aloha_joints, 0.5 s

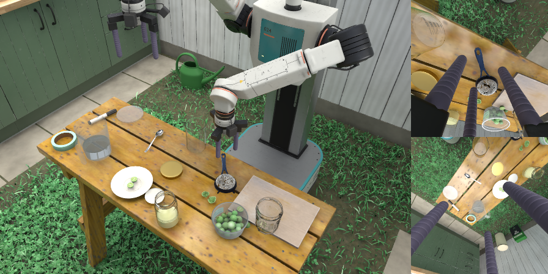R joints 143 5 19 45 121 124 146, 700 -214 1183, 0 0 -100, 0 100 0, 116. L joints 122 19 50 94 -37 -75 116, 606 49 826, 0 0 -100, -61 79 0, 70. Torso joints 597. Camera 1377 554 1725, -59 -45 -68, -60 80 -1
[2.136, 0.323, 0.879, 1.648, -0.652, -1.302, 2.019, 0.60, 2.490, 0.094, 0.323, 0.780, 2.114, 2.167, 2.545, 1.00, 0.597]

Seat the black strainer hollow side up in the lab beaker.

[2.093, 0.307, 0.856, 1.645, -0.702, -1.243, 2.013, 0.60, 2.489, 0.093, 0.323, 0.777, 2.113, 2.169, 2.543, 1.00, 0.597]
